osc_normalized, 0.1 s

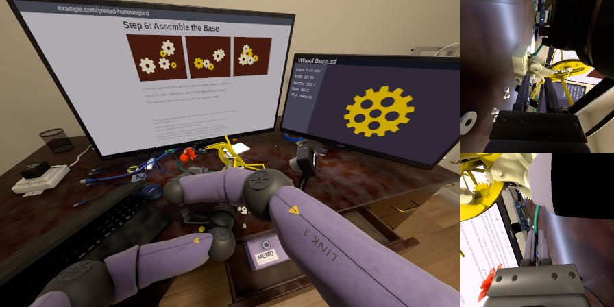R 570 -43 63, 79 -43 -44, -43 14 -89, 4. L 488 -90 60, 96 -25 -12, 11 -4 99, 24. Head -15 34. Camera 154 -23 423, 80 -21 -56, -26 -97 0

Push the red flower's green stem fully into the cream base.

[0.001, 0.003, -0.004, 0.000, 0.000, 0.000, 1.00, 0.000, 0.000, 0.000, 0.000, 0.000, 0.000, 0.29, 0.000, 0.000]
